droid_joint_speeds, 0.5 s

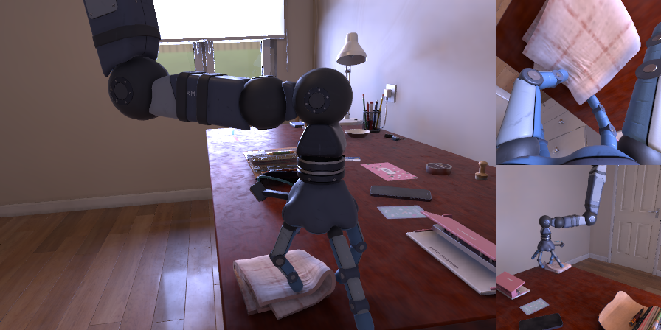R joints 22 1 93 -1 -94 -35, 286 -114 793, 0 0 -100, 97 25 0, 49, tips 0 -33 146, 115 0 129, 0 33 146, -115 0 129. Torso joints 549. Base. Camera 201 -541 1085, -2 96 -28, 100 1 -4

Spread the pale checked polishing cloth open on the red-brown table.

[0.01, 0.00, 0.01, 0.01, -0.02, -0.01, 0.72, 0.000, 0.009, 0.000, 0.000, 0.000, -0.001, 0.000, -0.009, 0.000, 0.000, 0.000, 0.000, 0.000, 0.000, 0.000, 0.000]
